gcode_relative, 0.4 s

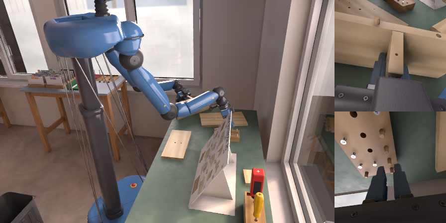R 630 -305 874, 29 -25 -93, 65 76 0, 17. L 577 81 869, 6 -91 -42, -100 -7 0, 19. Base. Camera -265 -1304 1648, 38 81 -46, 89 -45 -6

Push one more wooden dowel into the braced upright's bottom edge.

T1 G91 G1 X0.8 Y1.0 Z-20.5 A-0.4 B0.0 C0.0 S17.0
T2 G91 G1 X0.0 Y0.0 Z0.0 A0.0 B0.0 C0.0 S0.0
